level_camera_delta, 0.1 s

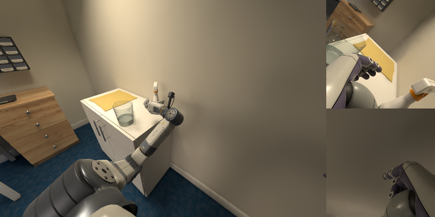R 549 397 173, -60 40 70, 80 27 53, 71, tips 15 -12 123, 15 104 124, 6 43 74, -10 40 66, -21 39 60. L -50 317 618, 0 15 99, 100 3 0, 86, tips 15 4 125, 21 -97 125, 4 -98 125, -12 -98 122, -28 -98 106. Base. Head 44 32. Camera 1278, 0 52 85, 100 0 0

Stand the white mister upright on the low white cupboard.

done
